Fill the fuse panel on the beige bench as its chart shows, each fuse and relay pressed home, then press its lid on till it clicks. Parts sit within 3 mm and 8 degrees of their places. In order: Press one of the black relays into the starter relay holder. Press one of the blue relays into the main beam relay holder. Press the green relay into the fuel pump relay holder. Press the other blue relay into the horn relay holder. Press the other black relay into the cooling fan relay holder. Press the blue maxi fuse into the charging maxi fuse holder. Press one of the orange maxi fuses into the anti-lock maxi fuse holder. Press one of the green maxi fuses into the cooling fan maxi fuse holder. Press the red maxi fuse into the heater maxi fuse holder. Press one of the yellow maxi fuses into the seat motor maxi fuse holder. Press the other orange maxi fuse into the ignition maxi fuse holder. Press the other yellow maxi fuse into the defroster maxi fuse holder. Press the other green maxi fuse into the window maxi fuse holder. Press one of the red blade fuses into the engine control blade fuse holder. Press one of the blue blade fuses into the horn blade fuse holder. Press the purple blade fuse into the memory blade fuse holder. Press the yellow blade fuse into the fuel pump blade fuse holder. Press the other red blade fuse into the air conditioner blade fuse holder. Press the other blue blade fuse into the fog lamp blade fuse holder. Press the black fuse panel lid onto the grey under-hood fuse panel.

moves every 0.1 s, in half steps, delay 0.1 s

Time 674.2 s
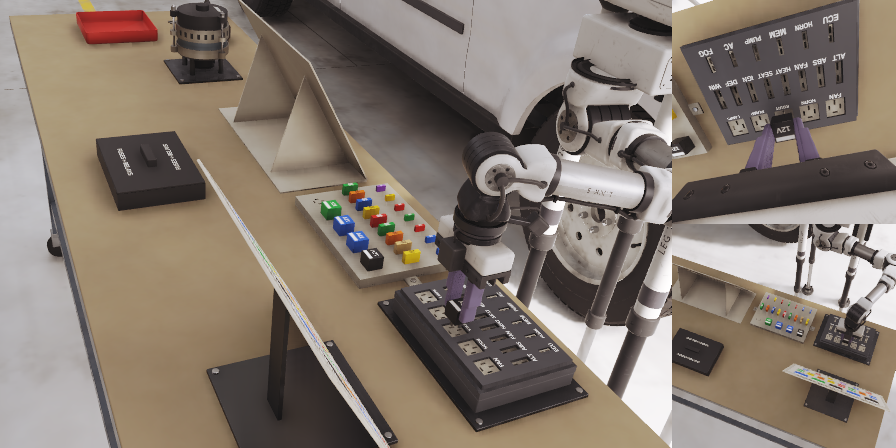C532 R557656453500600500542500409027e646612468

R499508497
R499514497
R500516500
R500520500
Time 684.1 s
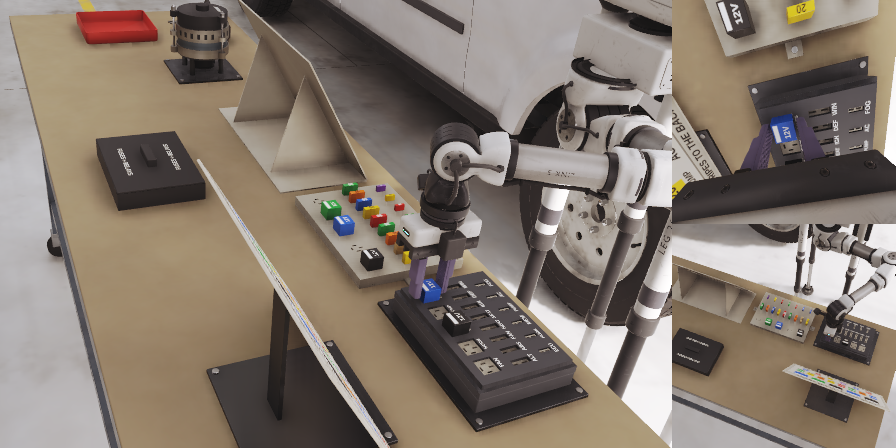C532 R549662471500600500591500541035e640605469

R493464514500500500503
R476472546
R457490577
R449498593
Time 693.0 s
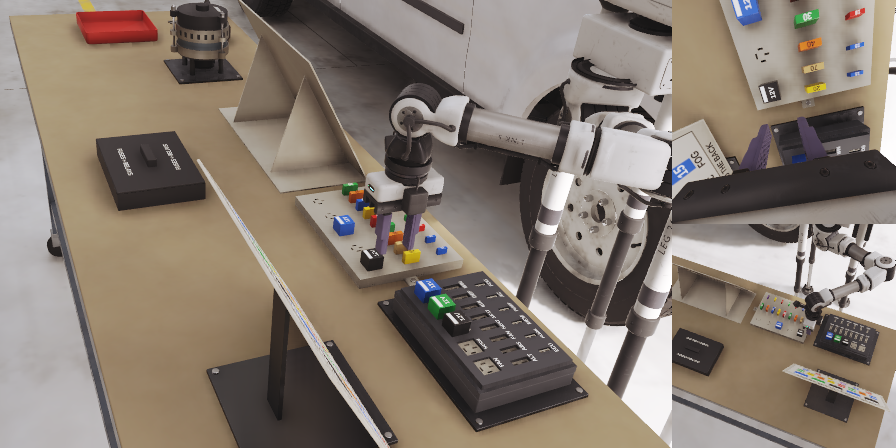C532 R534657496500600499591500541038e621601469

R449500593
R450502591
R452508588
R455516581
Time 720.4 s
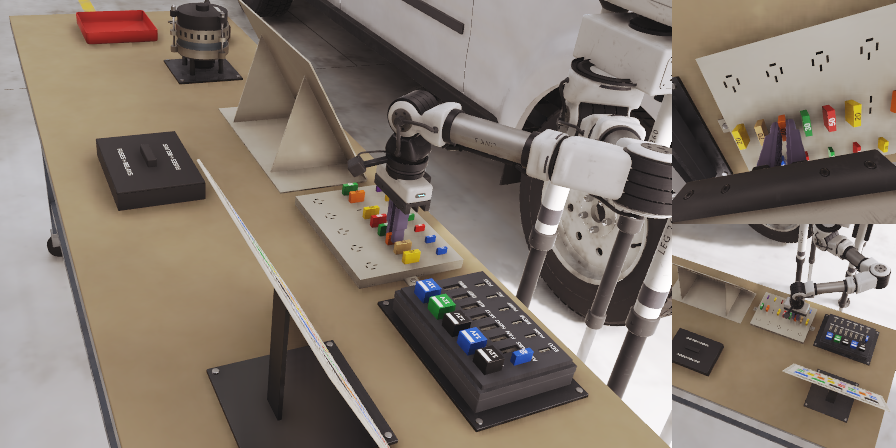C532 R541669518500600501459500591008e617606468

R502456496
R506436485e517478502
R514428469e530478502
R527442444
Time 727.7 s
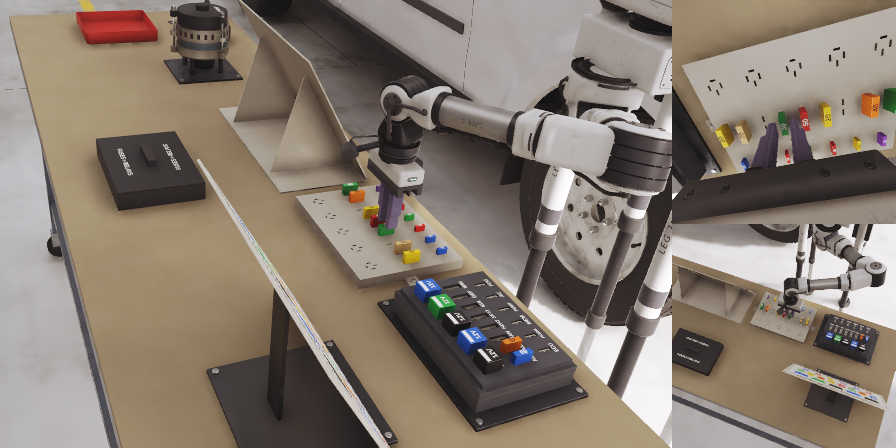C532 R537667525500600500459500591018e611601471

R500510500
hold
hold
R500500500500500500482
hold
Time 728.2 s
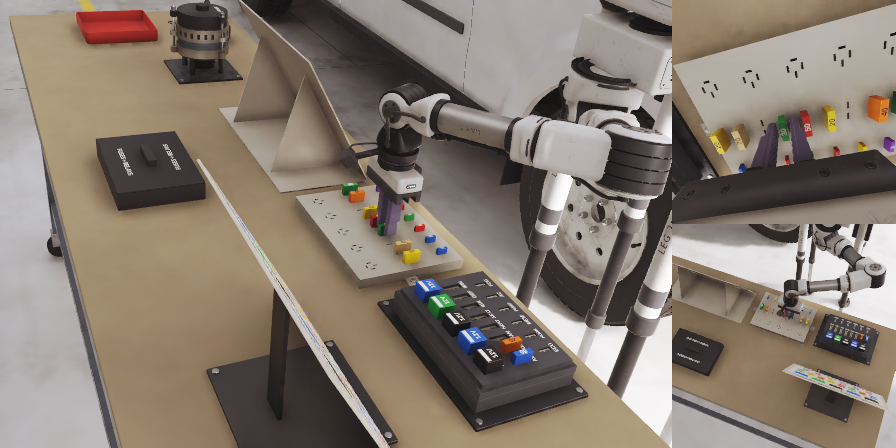C532 R537669525500600500459500591018e611601471

hold
hold
hold
hold
R500478500
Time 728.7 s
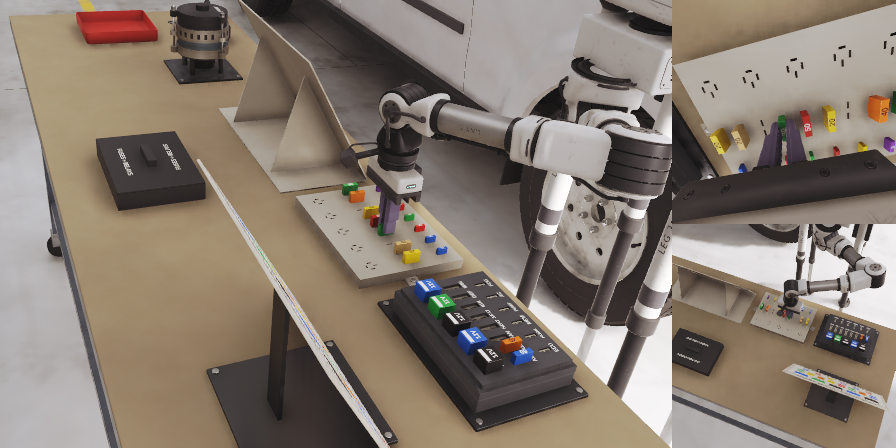C532 R537669525500600500459500591008e611601471

R501454498
R508434484
R516428465e539482498
R526442441e560492493
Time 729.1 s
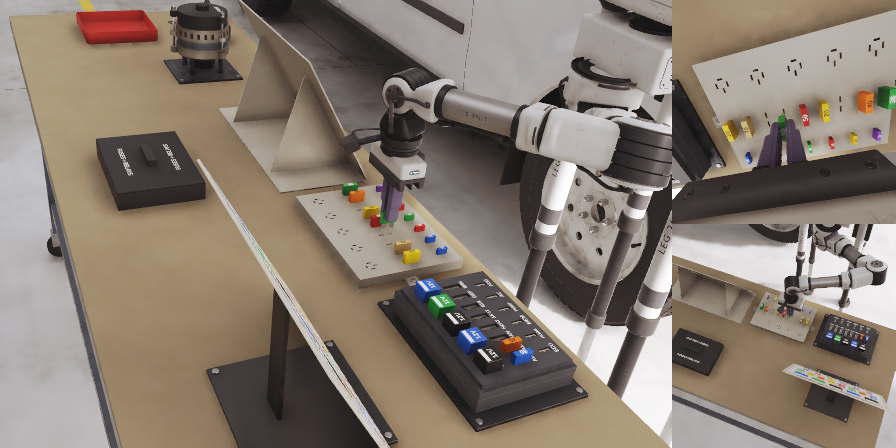C532 R539658522500600500459500591008e616597471

R536464422
R543482410
R544494408
R542500407
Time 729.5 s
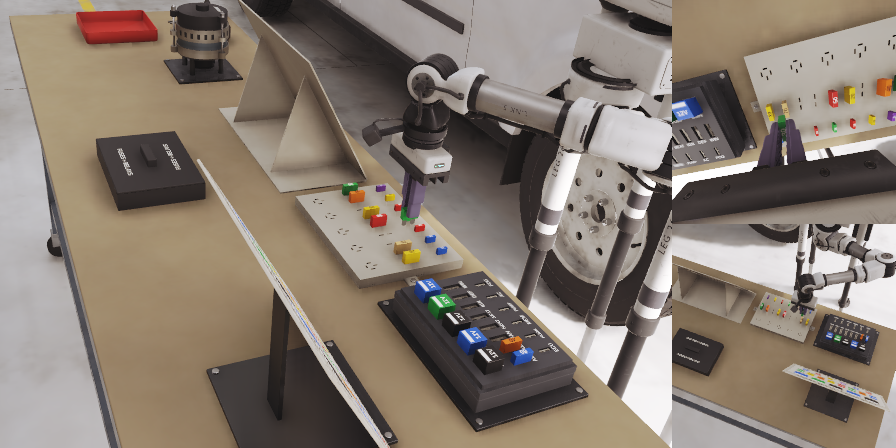C532 R547651505500600500459500591008e633598470

R542500407
R544500408
R544500408
R542500407
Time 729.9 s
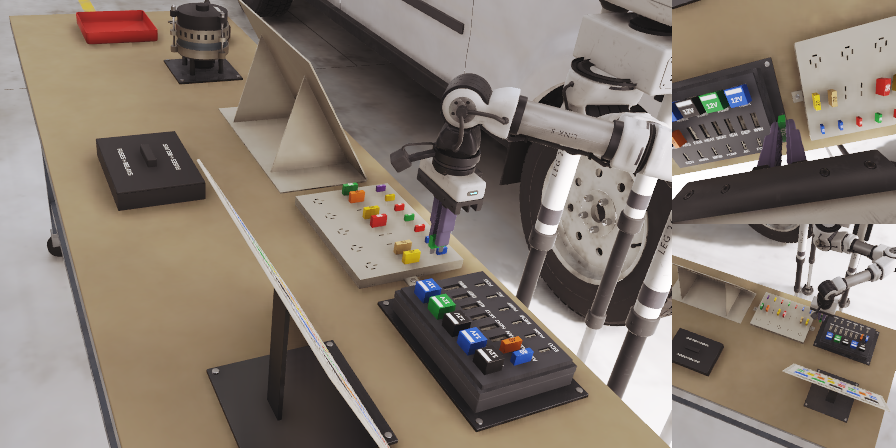C532 R556651485500600500459500591008e647602470

R542500407
R544502408
R544502408500500500500
R540506410
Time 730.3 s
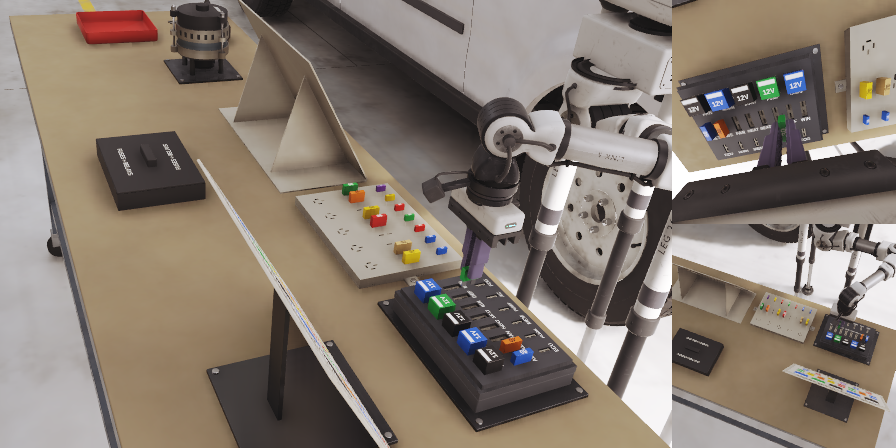C532 R565651464500600500459500591008e656605472

R537514420
R526526446
R512530473
R503520490
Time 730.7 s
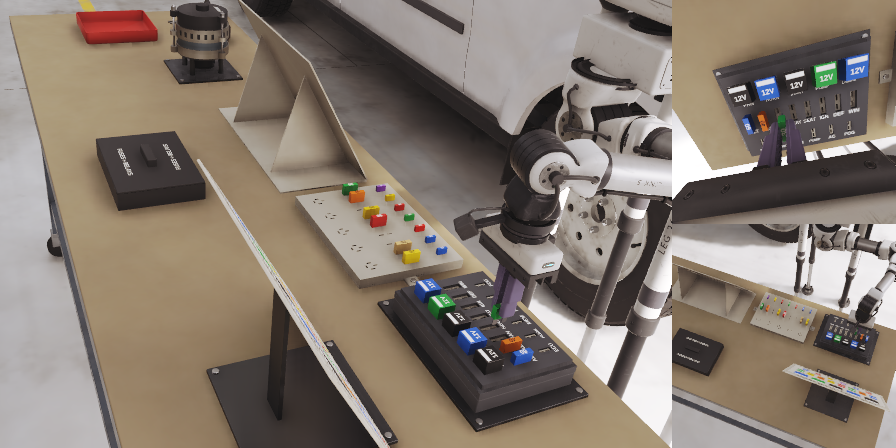C532 R572656449500600500459500591008e660608473

hold
hold
hold
R499504502
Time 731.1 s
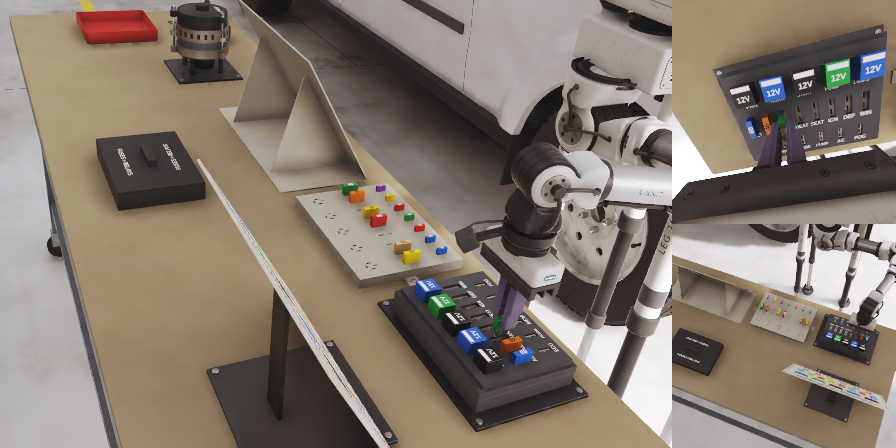C532 R572657449500600500459500591008e660608473

R499508502
R500514500e499514497
R500516500
R498520499
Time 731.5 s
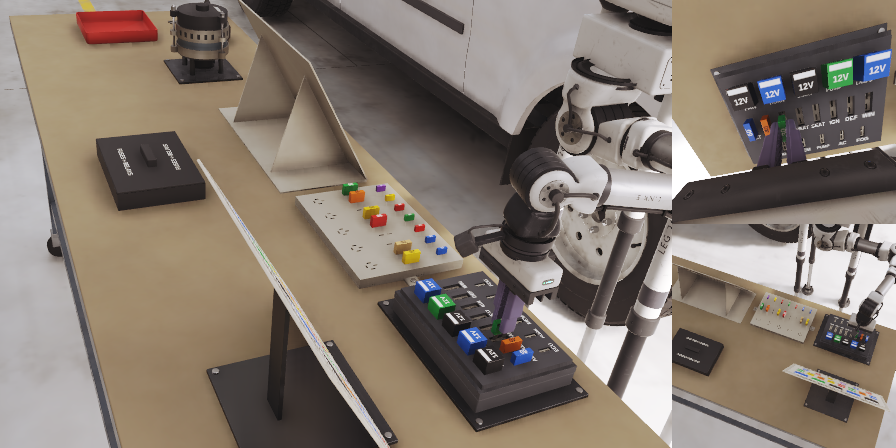C532 R572660449500600500459500591008e660611472

R500522500
R500524500
R500524500
R500524500
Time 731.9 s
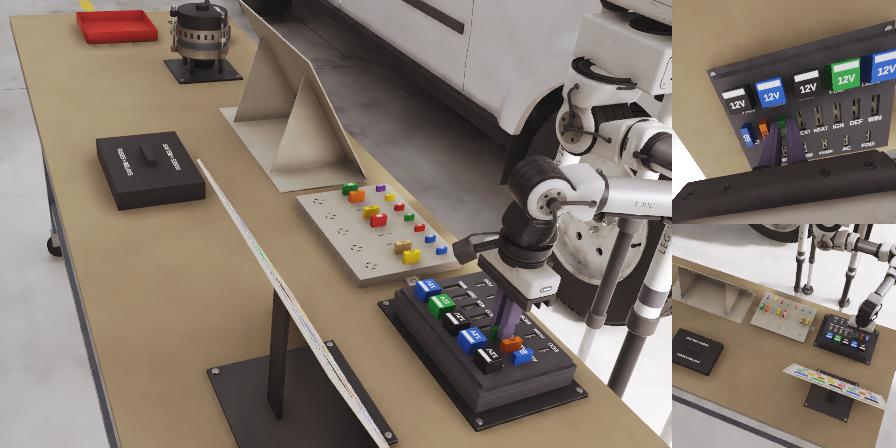C532 R572662449500600500459500591008e660612472

hold
hold
R500508500
R500500500501500498510
R500500500501500498506
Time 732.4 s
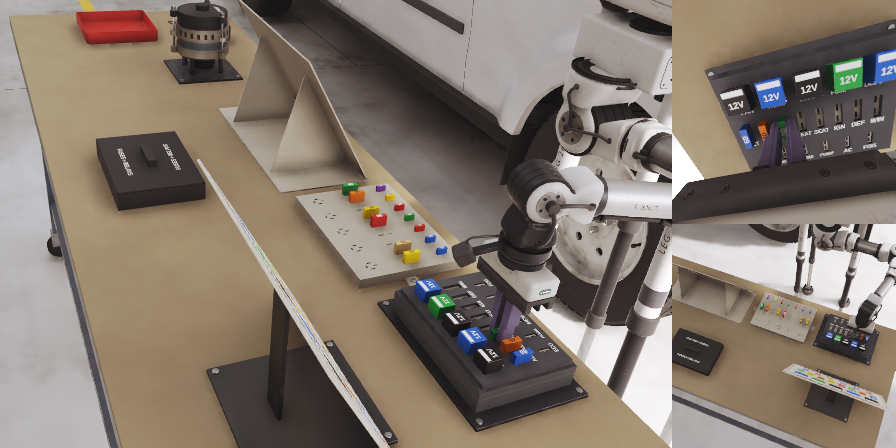C532 R572663449500600500459500591008e660612472

hold
hold
hold
hold
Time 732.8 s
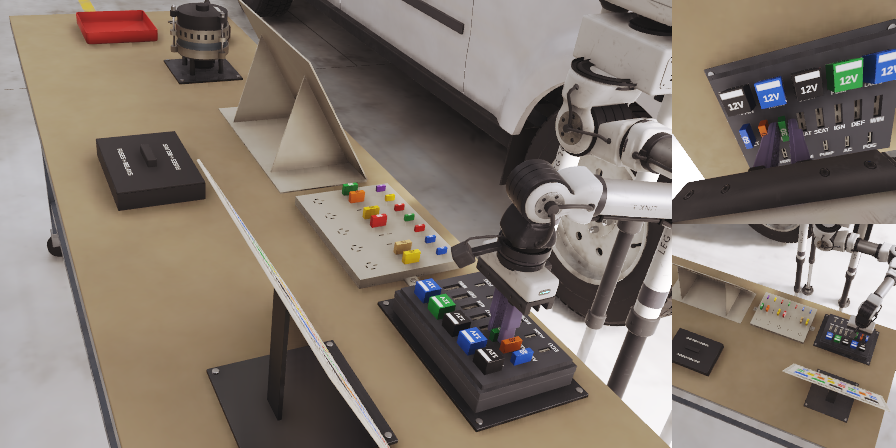C532 R572663449501600500459500591014e660612472

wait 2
R499478502
R495460509
R481468540
R466488573500500500504
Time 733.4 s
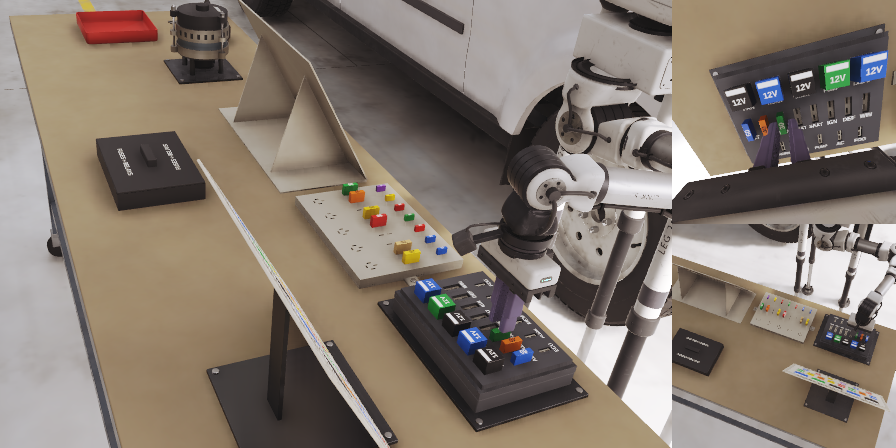C532 R569657455501600500459500591014e659609472

R458498589
R458500593
R458500593
R456500592
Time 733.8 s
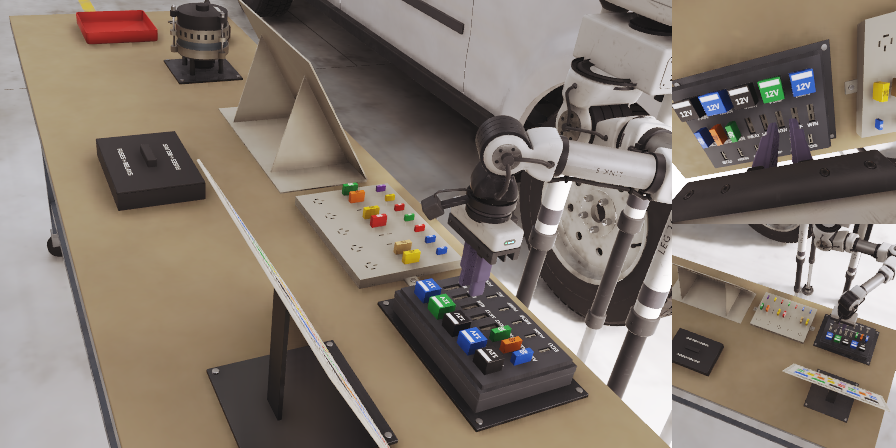C532 R561657473501600500459501591018e652606471

R456500592
R458500593e444494491
R458498593
R456500592
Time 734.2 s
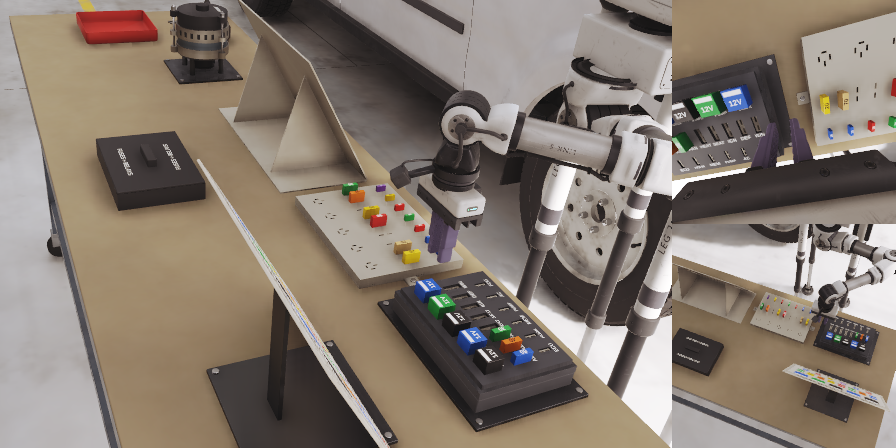C532 R551657496501600500459500591018e639604469

R455500594
R457500595
R458502593
R457504590
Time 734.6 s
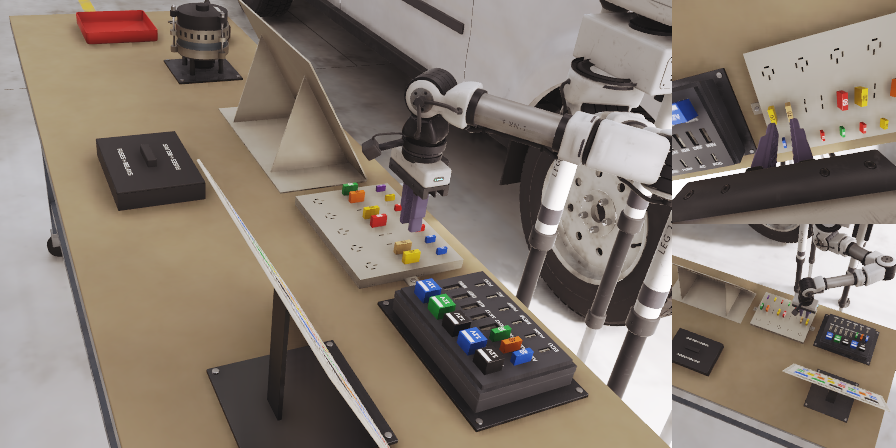C532 R543657514501600500459500591018e622600469

R459512587
R463520580
R476530555
R488532527
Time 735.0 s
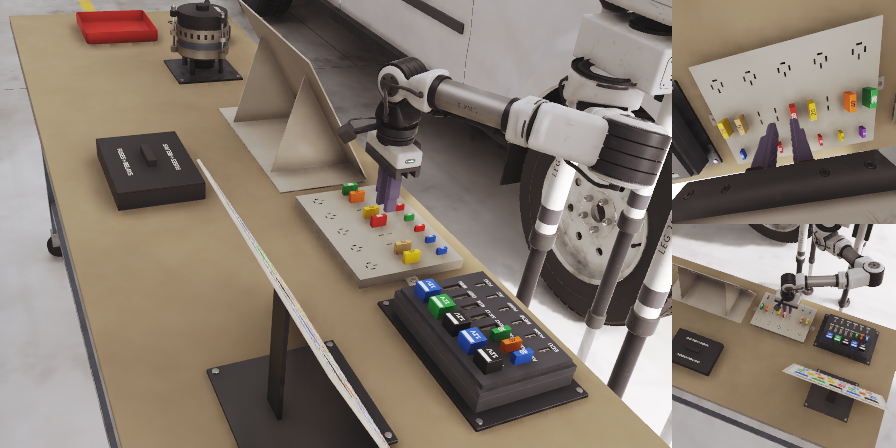C532 R535661530501600500459500591018e606599473

R494522511
hold
R500500500
hold
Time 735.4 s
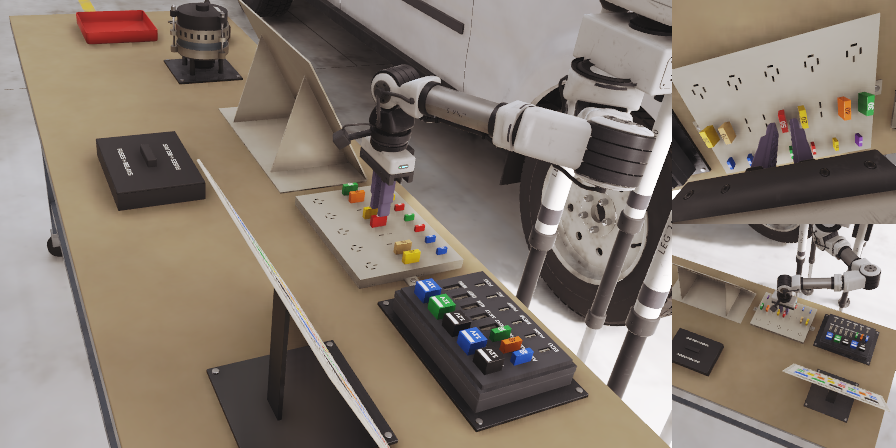C532 R534664531500600500459500591018e604600473

R501502498
R500514500e500514496
R500524500
R500524500
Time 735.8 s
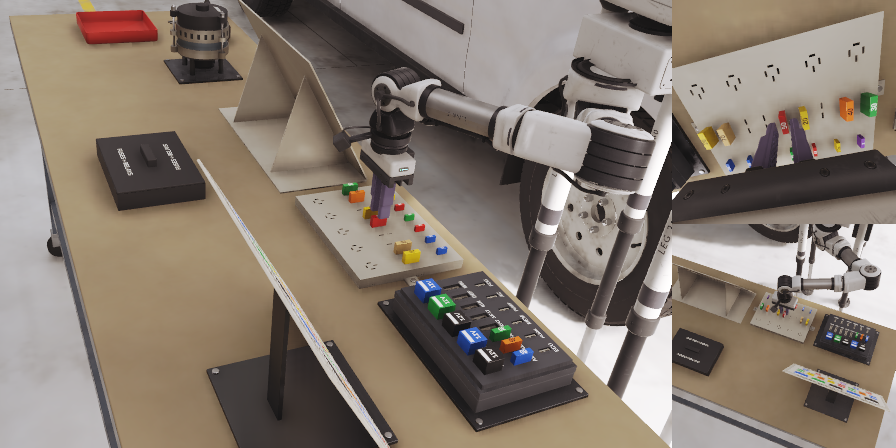C532 R534667531500600500459500591018e604602472

R500518500
R500510500
hold
R500500500
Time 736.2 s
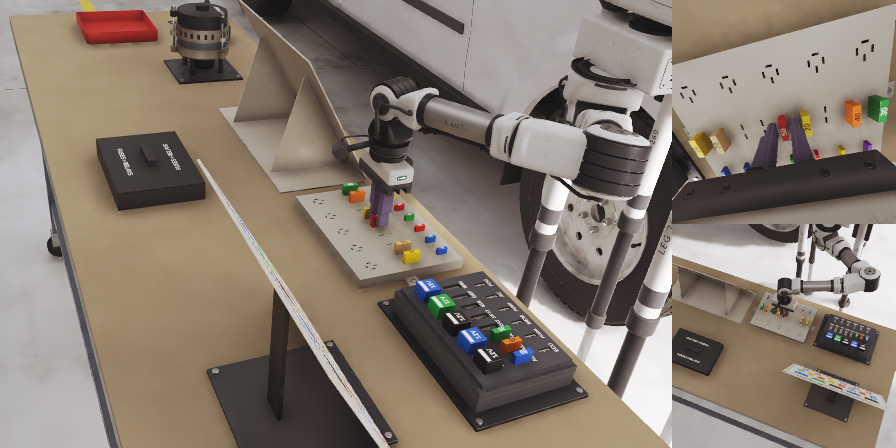C532 R534669531500600500459500591018e603603472

R500500500500500500482
hold
hold
hold
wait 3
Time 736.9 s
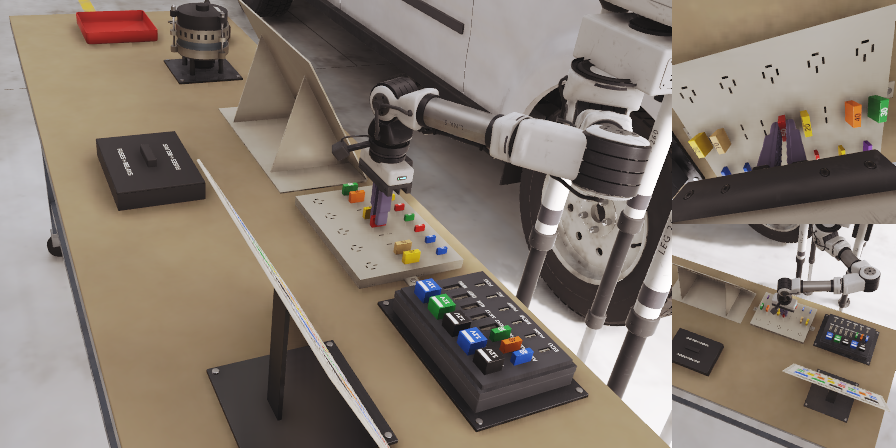C532 R534669531500600500459500591008e603603472

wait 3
R500478500
R502454496
R508434484
R516428465
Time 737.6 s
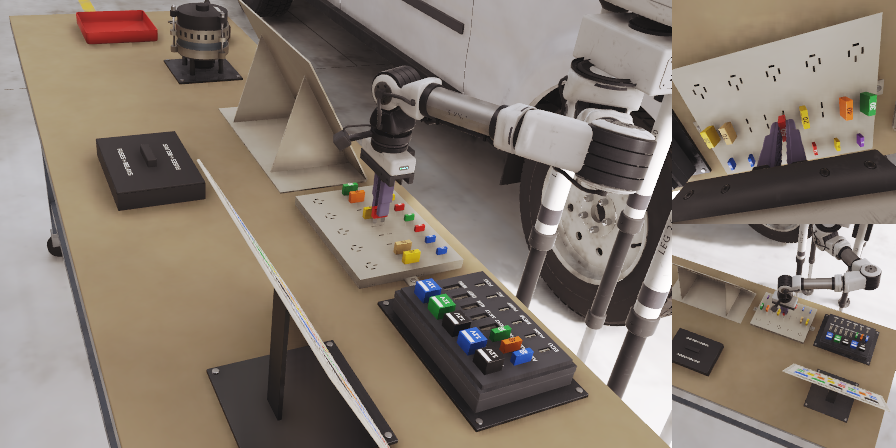C532 R536658529500600500459500591008e606599472

R527442440
R537464420
R543482410
R544494408
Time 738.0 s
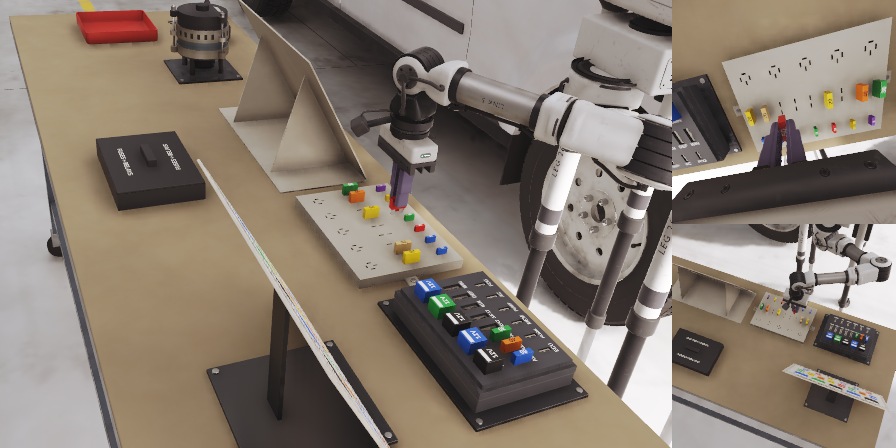C532 R544651511500600501459499591008e622598470

R543500405e577524491
R543500405
R543500405
R542500407
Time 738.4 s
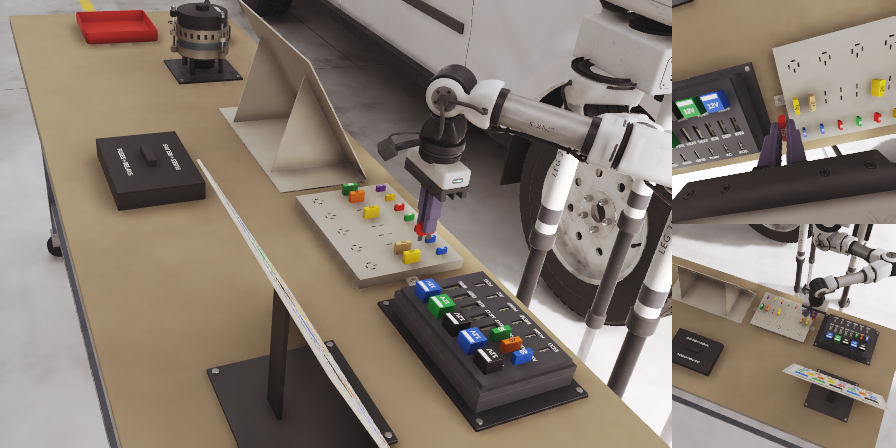C532 R553651491500600501459499591008e639602469

R542500407
R545500406
R545500406
R542502407
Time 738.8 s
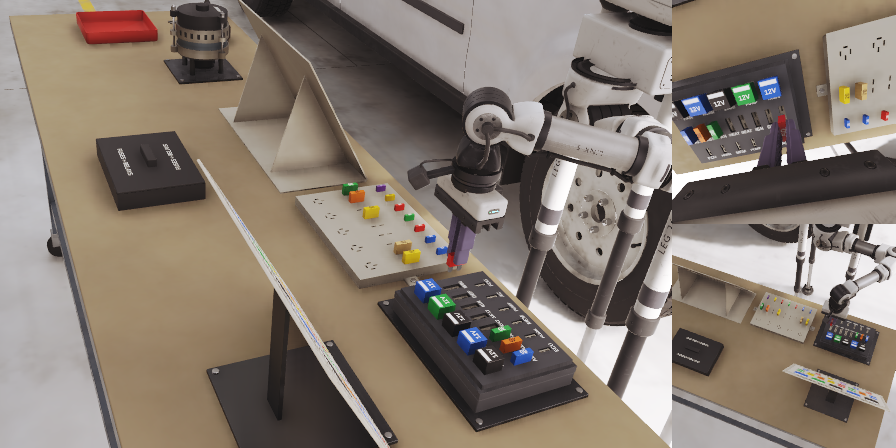C532 R563651470500600501459500591008e652605471

R540508410
R538514418
R527524444
R512530473
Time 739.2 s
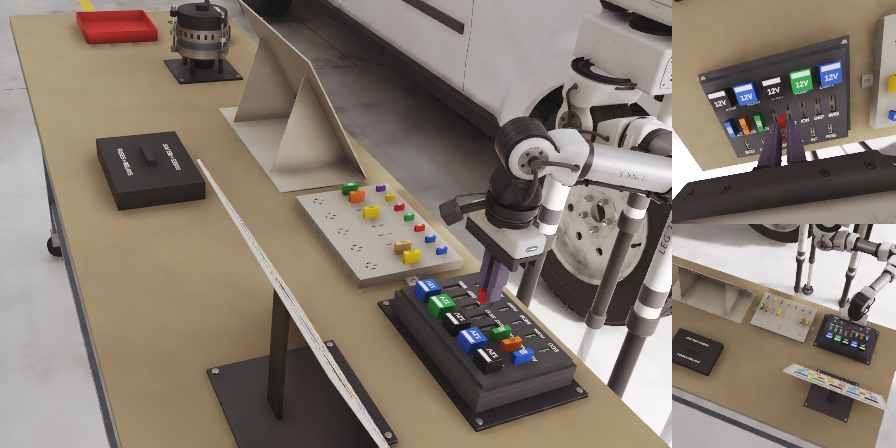C532 R569655455501600501459500591008e658609472

R503522490
hold
hold
hold
hold
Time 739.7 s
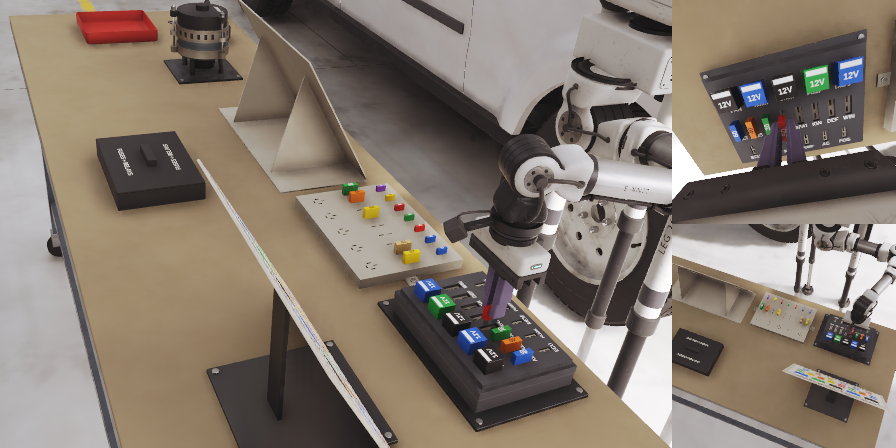C532 R570657455501600500459500591008e658610472

R500504500
R500508500
R500514500
R500516500
R500520500
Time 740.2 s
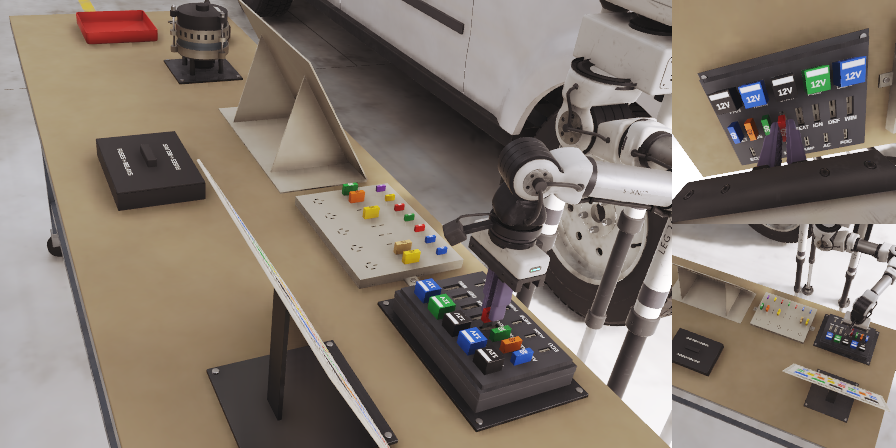C532 R570659455501600500459500591008e658611472

R500524500
R500524500
R500524500
R500522500
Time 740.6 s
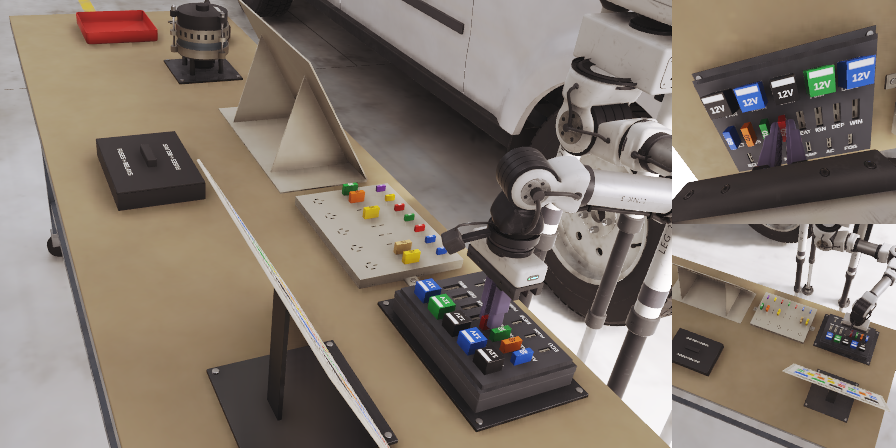C532 R570662455500600500459500591008e659612471

hold
hold
R500508500
R500502500500500500510
R500500500500500500506
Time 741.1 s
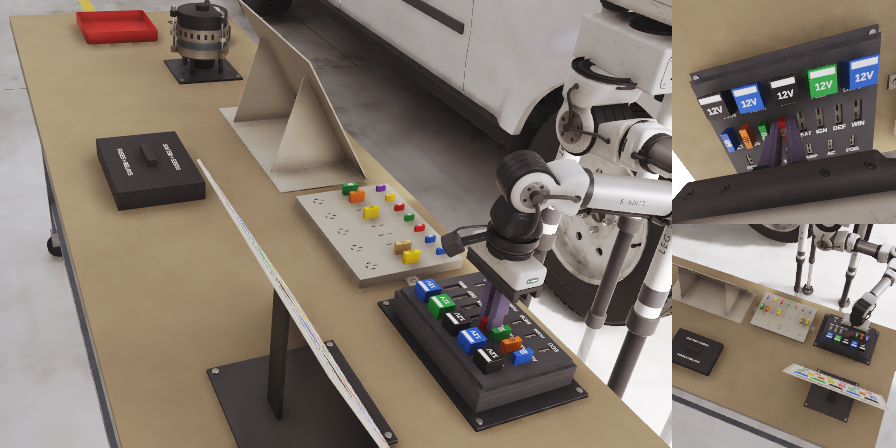C532 R570663455500600500459500591008e659613472

hold
hold
hold
hold
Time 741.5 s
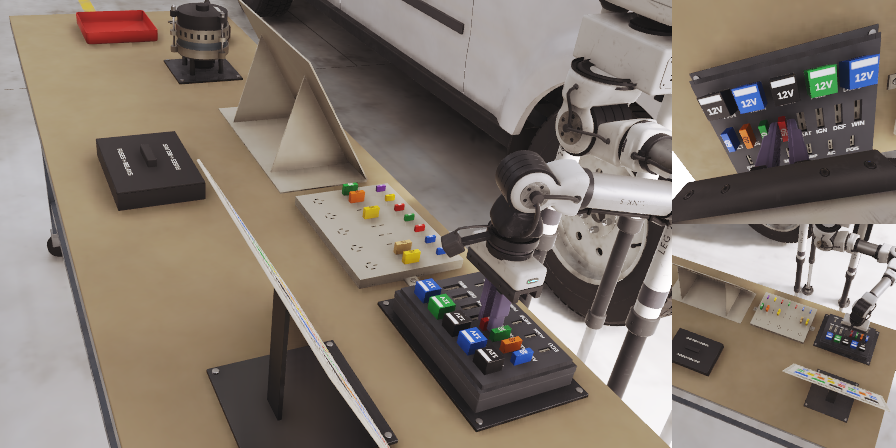C532 R570663455500600500459500591014e659613471

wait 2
R499480502
R496462507
R483468536e486490497
R469486567500500500504
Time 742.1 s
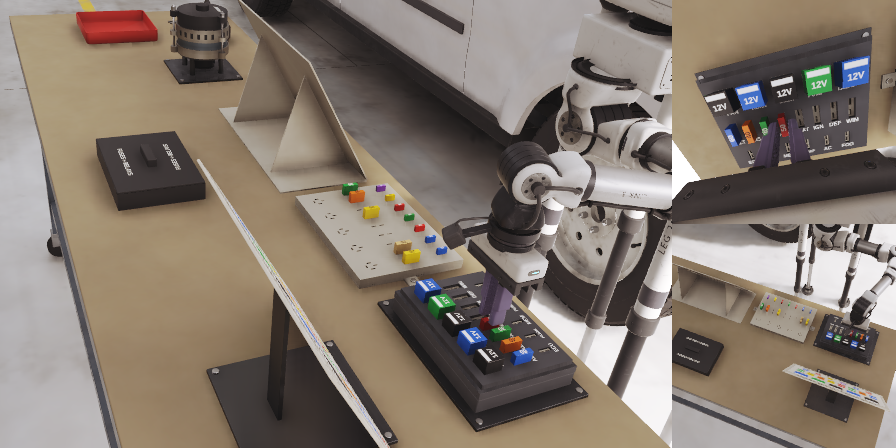C532 R568657458500600500459500591014e657610471

R461496583
R458500589
R457500590
R457500590
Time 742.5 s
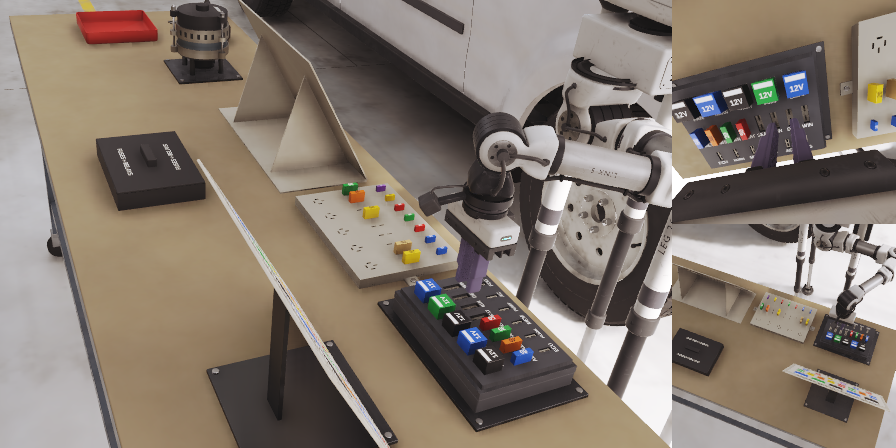C532 R560657474500600500459501591018e649608470

R457502590
R458504589
R460512585
R465522576
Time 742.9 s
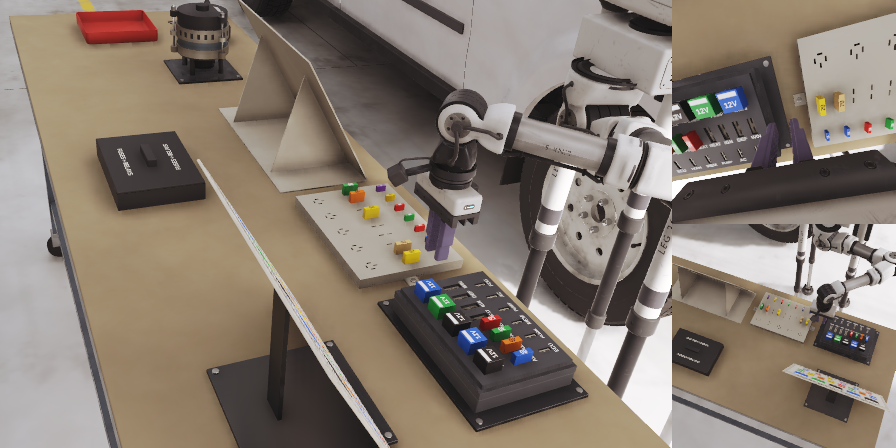C532 R551657494500600500459501591018e636605468

R478530551
R488532527
R495522509
hold
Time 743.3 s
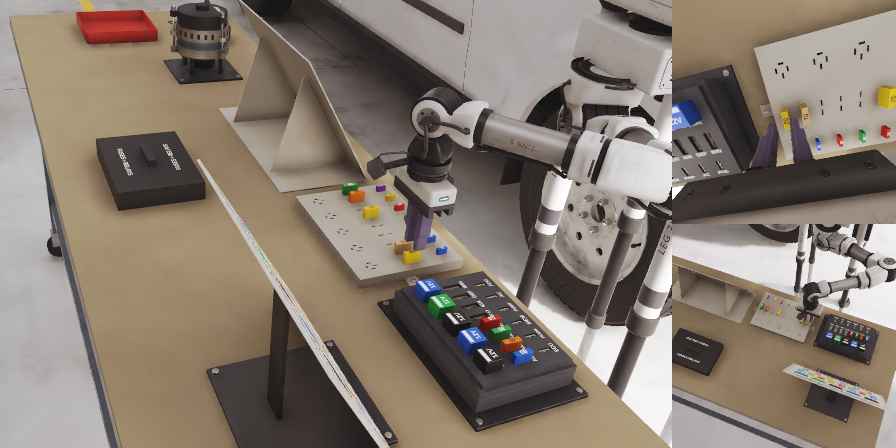C532 R547664504500600500459500591018e630607467

R500500500
hold
R500502500
R500514500
R500524500
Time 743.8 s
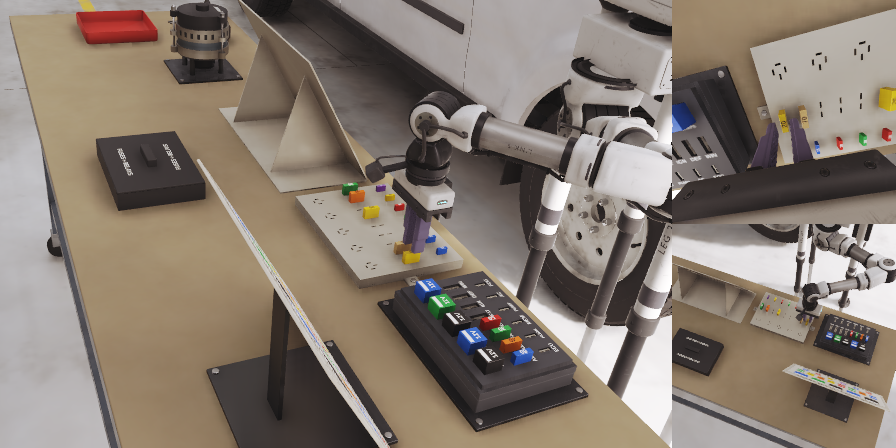C532 R547665504500600500459500591018e630607467

R500524500
R500518500
hold
hold
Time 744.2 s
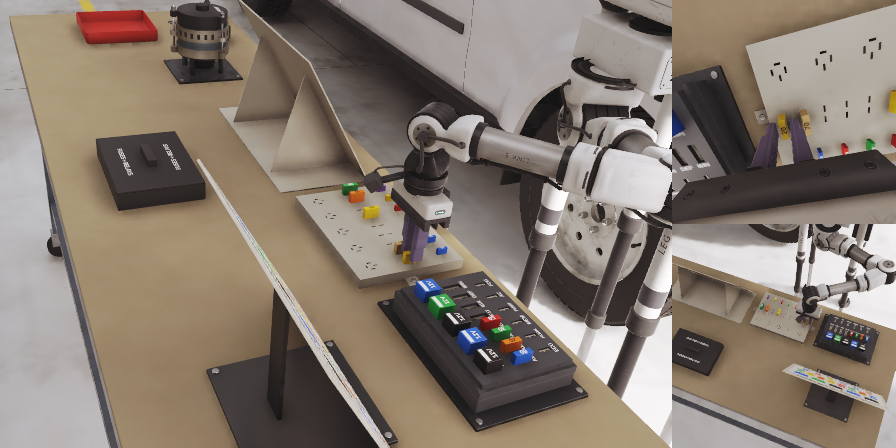C532 R547669504500600500459500591018e630609467

R500500500500500500482
hold
hold
hold
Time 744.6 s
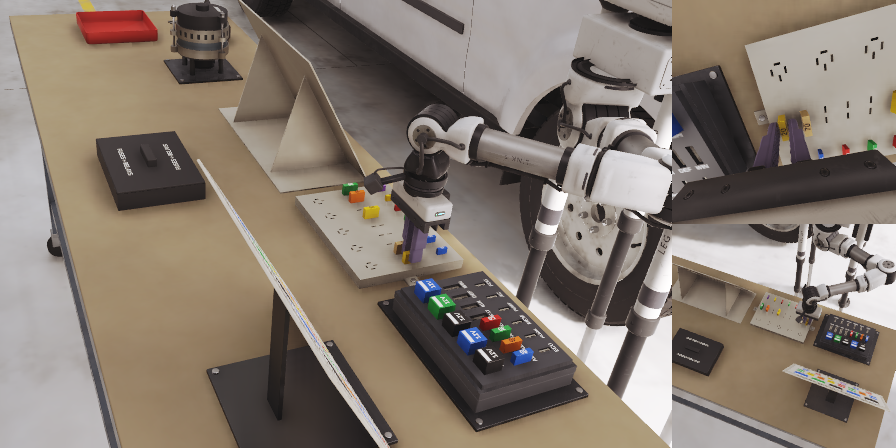C532 R547669504500600500459500591008e630609467

hold
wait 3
R500480500
R501458498e504488502
R507436486
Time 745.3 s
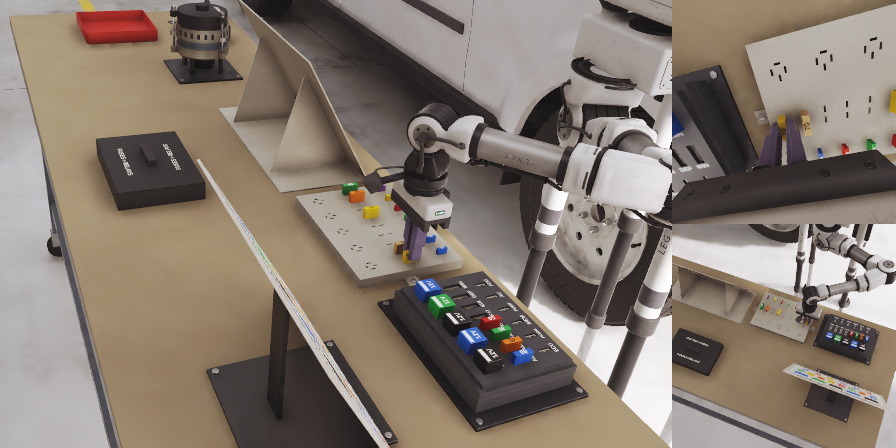C532 R547666504500600500459500591008e630608467

R514428469
R527440444
R535462424
R541480413
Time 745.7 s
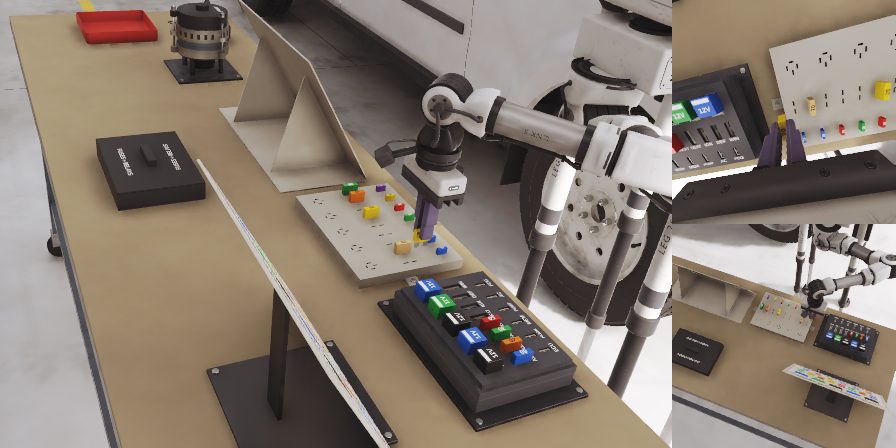C532 R552652492500600500459500591008e640604469

R542492411
R543498410
R543502410
R541508413
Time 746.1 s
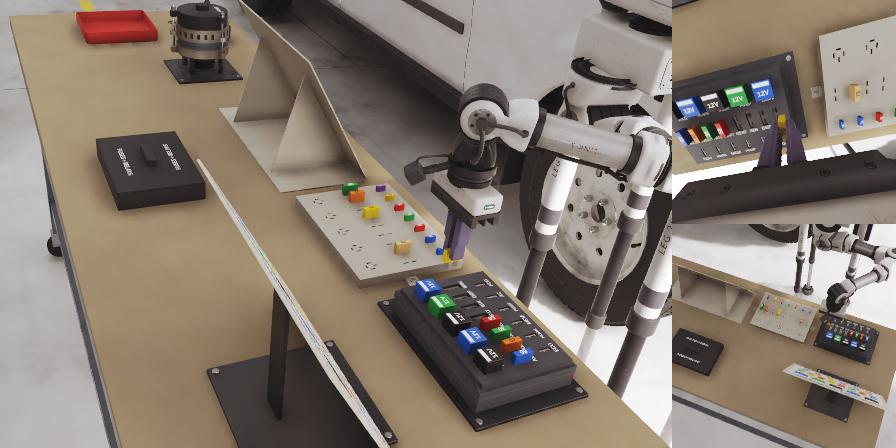C532 R561651473500600500459500591008e651606470

R536516422
R524524445
R512530473
R505522491
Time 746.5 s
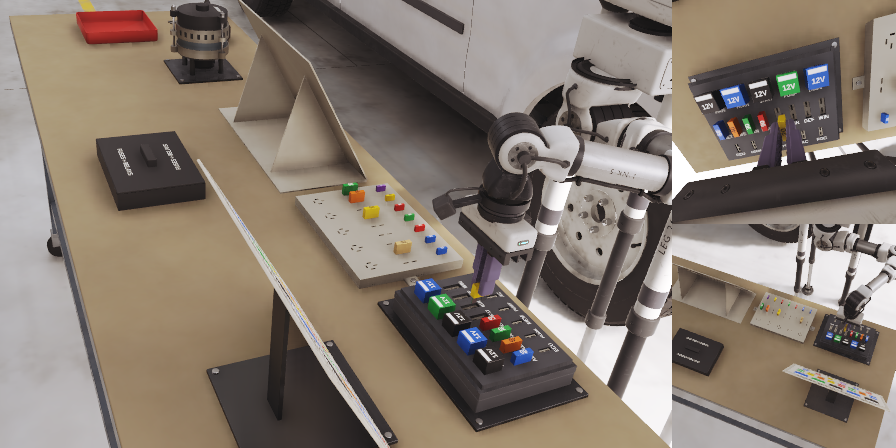C532 R567656460500600500459500591008e657610471

R501508498
hold
hold
R500504500
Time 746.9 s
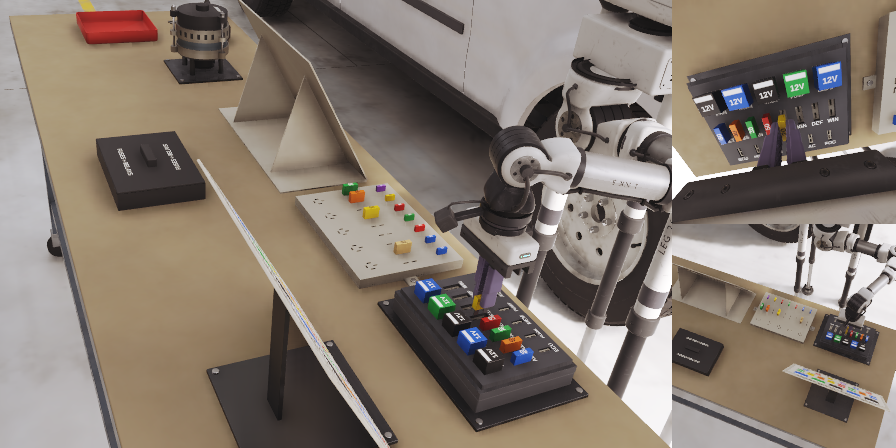C532 R567657460500600500459500591008e657610471

R500508500
R500512500
R499516502
R499520502
